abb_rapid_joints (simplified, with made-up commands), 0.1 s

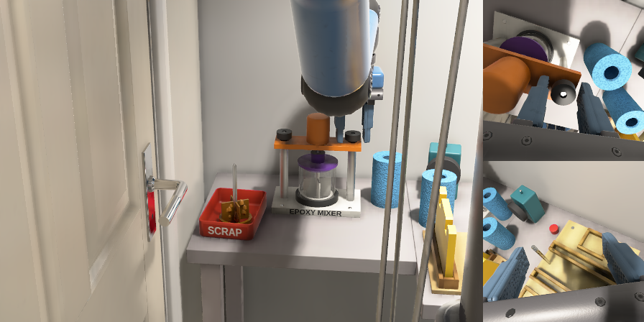R joints 19 6 103 42 -79 125, 581 -234 196, 60 49 -63, 63 -78 -1, 94. L joints -5 32 69 0 -101 -168, 621 168 142, 0 0 -100, 13 -99 0, 38. Torso joints 816. Base. Camera -775 181 666, 91 13 -38, 13 -99 -1
T_ROB_R: MoveAbsJ [19.2,6.0,102.7,42.4,-79.4,125.4], v10, fine, tool0;
T_ROB_R: g_MoveTo 94.0;
T_ROB_L: MoveAbsJ [-5.0,32.1,69.3,0.1,-101.5,-167.8], v10, fine, tool0;
T_ROB_L: g_MoveTo 37.8;
Set_torso [815.9];
Set_base [0.0,0.0,0.0];

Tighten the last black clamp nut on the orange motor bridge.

T_ROB_R: MoveAbsJ [19.2,6.0,102.8,42.4,-79.4,125.4], v10, fine, tool0;
T_ROB_L: MoveAbsJ [-5.0,32.1,69.5,0.0,-101.6,-156.0], v10, fine, tool0;
